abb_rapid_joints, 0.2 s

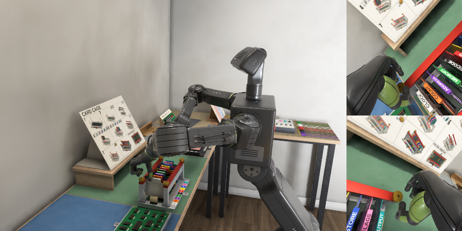R joints 95 26 -109 119 -129 86 -66, 447 -73 105, 0 1 -100, 97 -26 -1, 15, tips 17 26 106, 17 68 108, 6 43 74, -10 40 66, -22 40 59. L joints 104 56 -121 126 46 -52 73, 446 183 107, 1 0 -100, -96 26 -1, 15, tips 17 -26 107, 17 -68 108, 6 -44 74, -10 -40 66, -21 -39 59. Torso joints 412. Base. Camera -11 1269 702, 28 -93 -26, -96 -29 2
T_ROB_R: MoveAbsJ [94.9,26.2,-109.1,118.7,-129.3,86.2,-65.7], vmax, fine, tool0;
T_ROB_R: g_MoveTo 15.2;
T_ROB_R: Set_thumb [17.2,25.6,106.2];
T_ROB_R: Set_index [17.1,68.2,107.6];
T_ROB_R: Set_middle [6.4,43.4,73.7];
T_ROB_R: Set_ring [-9.8,39.9,66.3];
T_ROB_R: Set_little [-21.7,39.5,59.0];
T_ROB_L: MoveAbsJ [103.6,56.3,-120.8,126.1,46.0,-52.3,72.9], vmax, fine, tool0;
T_ROB_L: g_MoveTo 15.1;
T_ROB_L: Set_thumb [16.8,-25.9,106.7];
T_ROB_L: Set_index [17.0,-68.2,108.0];
T_ROB_L: Set_middle [6.2,-43.9,73.9];
T_ROB_L: Set_ring [-9.9,-39.9,65.9];
T_ROB_L: Set_little [-21.3,-38.7,59.5];
Set_torso [411.8];
Set_base [0.0,0.0,0.0];

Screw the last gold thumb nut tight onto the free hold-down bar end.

T_ROB_R: MoveAbsJ [94.5,23.2,-108.4,115.6,-128.5,86.4,-65.9], vmax, fine, tool0;
T_ROB_R: g_MoveTo 14.7;
T_ROB_R: Set_thumb [17.2,25.5,106.2];
T_ROB_R: Set_index [17.0,67.2,107.5];
T_ROB_R: Set_middle [6.5,43.4,72.9];
T_ROB_R: Set_ring [-9.8,39.9,66.4];
T_ROB_R: Set_little [-21.5,39.5,59.0];
T_ROB_L: MoveAbsJ [103.7,58.4,-121.3,124.3,47.3,-49.8,69.3], vmax, fine, tool0;
T_ROB_L: g_MoveTo 14.2;
T_ROB_L: Set_thumb [16.8,-26.3,106.5];
T_ROB_L: Set_index [17.3,-66.4,107.9];
T_ROB_L: Set_middle [6.2,-43.9,73.1];
T_ROB_L: Set_ring [-9.9,-40.0,66.0];
T_ROB_L: Set_little [-21.1,-38.6,59.5];
Set_base [-0.5,-0.6,0.0];
